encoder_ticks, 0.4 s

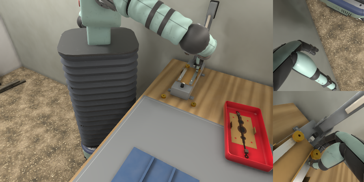R joints 59 51 -80 89 80 -35 9, 495 -136 837, 0 -1 -100, 59 81 -1, 28, tips 13 19 104, 20 60 105, 5 60 105. L joints -29 10 0 51 0 -31 0, -102 383 500, -68 30 -67, -70 0 71, 81, tips 13 10 103, 18 -89 104, 3 -89 105. Torso joints 310. Base. Camera -2 -906 1366, 15 75 -64, 98 -17 3
2724,2624,1138,3064,2961,1652,2155,28,13,19,104,20,60,105,5,60,105,1722,2160,2051,2631,2048,1699,2045,81,13,10,103,18,-89,104,3,-89,105,310,0,0,2048

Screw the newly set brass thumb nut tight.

2727,2504,1249,2790,3534,1272,1364,27,13,19,104,20,60,106,5,60,105,1723,2161,2051,2630,2049,1700,2045,81,13,10,103,18,-89,104,3,-89,105,310,0,0,2048
